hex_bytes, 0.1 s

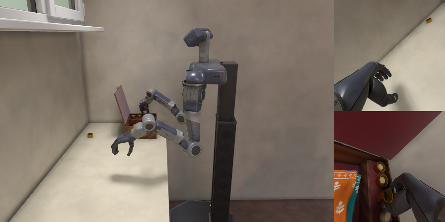R -174 636 1994, 17 97 19, -76 0 65, 22, tips 15 21 125, 15 70 125, 6 45 63, -11 43 56, -22 41 51. L -234 611 1240, -17 98 3, 97 18 -15, 49, tips 15 -15 125, 21 -79 125, 4 -79 125, -13 -80 121, -28 -82 109. Base. Camera 1542, 0 29 96, 100 0 0

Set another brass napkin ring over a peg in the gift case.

807800818800800800EE38008008008008008008008008008008008008008008008008008008008008007CA800800800800800800800800800800800800800800800800800800
